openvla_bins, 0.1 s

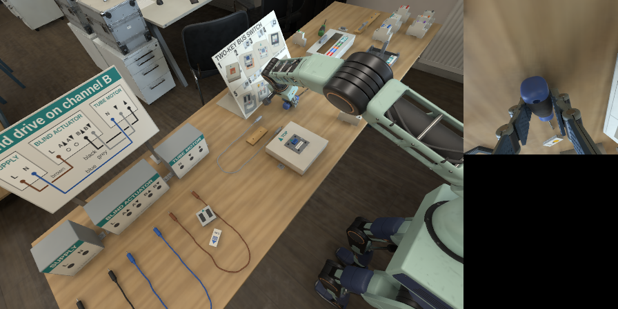R 265 -239 975, 44 14 89, -73 -51 44, 31. Base. Camera 743, -12 -55 -83

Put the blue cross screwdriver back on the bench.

128 128 129 128 128 128 47 128 128 128
